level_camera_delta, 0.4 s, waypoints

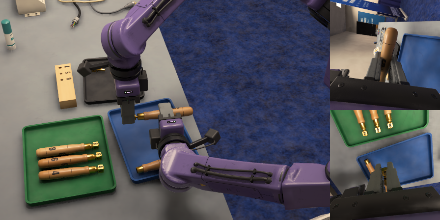R -94 852 926, -2 100 -2, -16 2 99, 13. L -9 861 943, -14 15 98, 2 99 -15, 21. Camera 976, -1 67 74, 100 1 0

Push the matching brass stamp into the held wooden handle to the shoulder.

R508501500504500498487 L492500497497498499479
